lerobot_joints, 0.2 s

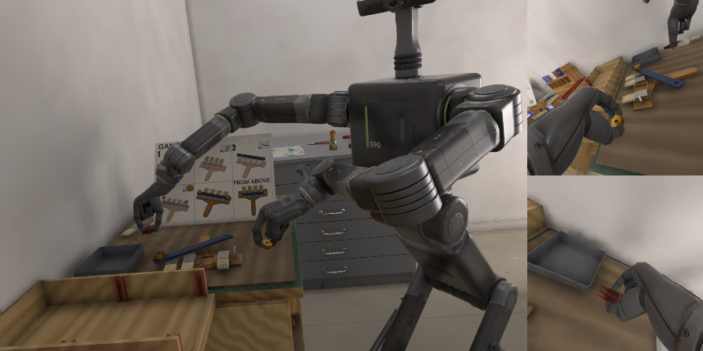R joints 99 58 -119 80 62 -44 81, 593 -444 70, 12 16 -98, 79 -61 0, 13, tips 16 28 124, 16 66 125, 7 45 63, -10 43 56, -22 42 51. L joints 78 10 -104 118 14 -88 111, 393 -104 78, 28 -25 -93, -94 12 -32, 17, tips 15 -30 124, 24 -60 125, 6 -64 126, -10 -43 56, -22 -42 51. Torso joints 329. Base. Camera 822 660 473, -48 -84 -25, -85 52 -10
{"right_j1.pos": 98.7, "right_j2.pos": 58.4, "right_j3.pos": -118.7, "right_j4.pos": 79.7, "right_j5.pos": 62.2, "right_j6.pos": -44.3, "right_j7.pos": 81.5, "right_grip.pos": 13, "right_thumb_x.pos": 15.7, "right_thumb_y.pos": 27.7, "right_thumb_z.pos": 124.2, "right_index_x.pos": 15.8, "right_index_y.pos": 65.9, "right_index_z.pos": 125.3, "right_middle_x.pos": 6.7, "right_middle_y.pos": 45.1, "right_middle_z.pos": 63.1, "right_ring_x.pos": -10.1, "right_ring_y.pos": 42.5, "right_ring_z.pos": 56.0, "right_little_x.pos": -21.8, "right_little_y.pos": 41.7, "right_little_z.pos": 50.7, "left_j1.pos": 77.6, "left_j2.pos": 9.7, "left_j3.pos": -103.7, "left_j4.pos": 117.9, "left_j5.pos": 14.1, "left_j6.pos": -87.8, "left_j7.pos": 111.5, "left_grip.pos": 18, "left_thumb_x.pos": 15.2, "left_thumb_y.pos": -30.0, "left_thumb_z.pos": 124.3, "left_index_x.pos": 24.5, "left_index_y.pos": -60.1, "left_index_z.pos": 125.0, "left_middle_x.pos": 6.4, "left_middle_y.pos": -63.6, "left_middle_z.pos": 125.8, "left_ring_x.pos": -10.3, "left_ring_y.pos": -42.9, "left_ring_z.pos": 55.8, "left_little_x.pos": -21.9, "left_little_y.pos": -41.7, "left_little_z.pos": 50.6, "t1.pos": 329.4, "forward.pos": 0.0, "left.pos": 0.0, "turn_left.pos": 0.0}

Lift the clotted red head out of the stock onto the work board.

{"right_j1.pos": 95.7, "right_j2.pos": 57.9, "right_j3.pos": -118.3, "right_j4.pos": 75.3, "right_j5.pos": 62.6, "right_j6.pos": -40.7, "right_j7.pos": 80.2, "right_grip.pos": 0, "right_thumb_x.pos": 16.2, "right_thumb_y.pos": 41.1, "right_thumb_z.pos": 120.4, "right_index_x.pos": 17.2, "right_index_y.pos": 52.5, "right_index_z.pos": 121.6, "right_middle_x.pos": 6.7, "right_middle_y.pos": 45.1, "right_middle_z.pos": 63.0, "right_ring_x.pos": -10.6, "right_ring_y.pos": 42.0, "right_ring_z.pos": 56.7, "right_little_x.pos": -21.3, "right_little_y.pos": 41.3, "right_little_z.pos": 51.2, "left_j1.pos": 77.6, "left_j2.pos": 9.7, "left_j3.pos": -103.7, "left_j4.pos": 118.0, "left_j5.pos": 14.0, "left_j6.pos": -87.8, "left_j7.pos": 111.5, "left_grip.pos": 2, "left_thumb_x.pos": 16.0, "left_thumb_y.pos": -47.8, "left_thumb_z.pos": 118.8, "left_index_x.pos": 23.3, "left_index_y.pos": -54.6, "left_index_z.pos": 123.2, "left_middle_x.pos": 6.0, "left_middle_y.pos": -53.3, "left_middle_z.pos": 121.6, "left_ring_x.pos": -10.5, "left_ring_y.pos": -43.2, "left_ring_z.pos": 55.7, "left_little_x.pos": -21.5, "left_little_y.pos": -41.6, "left_little_z.pos": 50.5, "t1.pos": 329.4, "forward.pos": 0.0, "left.pos": 0.0, "turn_left.pos": 0.0}
